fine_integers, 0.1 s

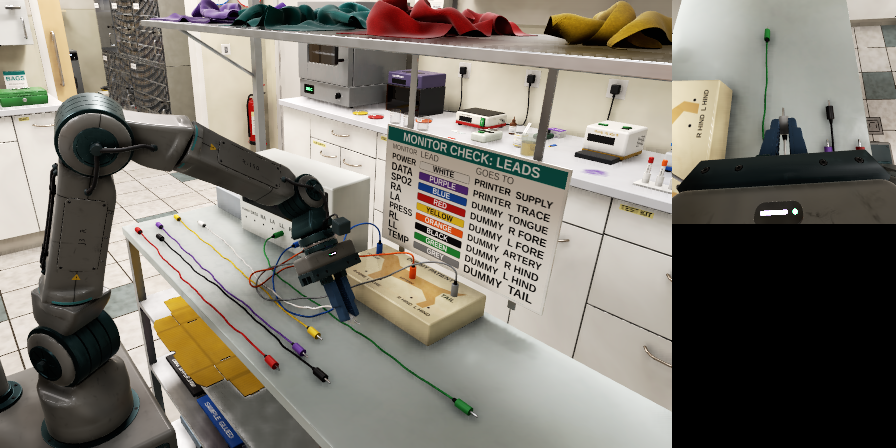R 462 -248 936, 5 -57 -82, -100 -8 0, 12. Base. Camera -20 -827 1437, 56 72 -40, 79 -61 1
46200,-24796,93613,19571,-18010,6179,1168,0,0,0

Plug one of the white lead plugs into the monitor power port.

46616,-22354,98680,20644,-17046,6507,0,-5,-1,2
